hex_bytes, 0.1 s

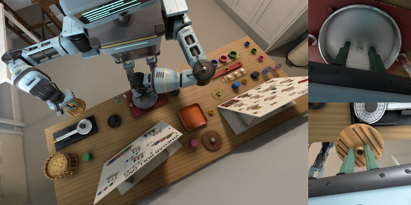R -510 700 254, 0 100 0, -80 0 -60, 23. L -130 821 345, 0 100 0, 91 0 42, 43. Base. Camera 851, -8 93 35, 100 9 0

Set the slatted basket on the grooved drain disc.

8187C57E9800800800FFF7FF7FF7CD8008008009C1800800800
